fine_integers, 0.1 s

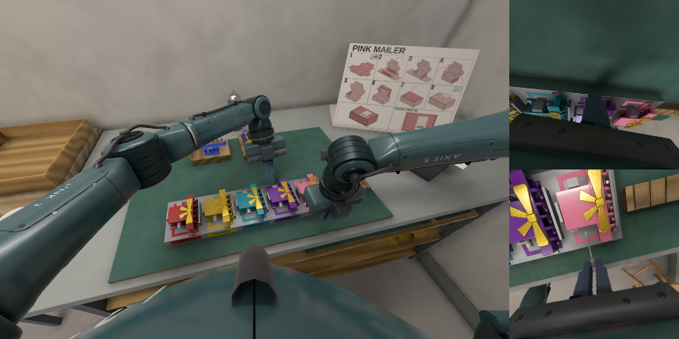R 355 -169 892, 9 -7 -99, 23 -97 9, 8. L 484 -50 879, -41 -21 -89, 23 -97 13, 0. Base. Head 0 46. Camera 109 0 1310, 70 0 -72, 0 -100 0
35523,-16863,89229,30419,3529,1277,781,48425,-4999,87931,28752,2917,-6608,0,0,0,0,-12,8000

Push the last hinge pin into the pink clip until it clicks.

35624,-16865,88730,30439,3535,1265,0,48130,-5098,86736,28788,2921,-6613,0,-8,-4,-1,2,8002
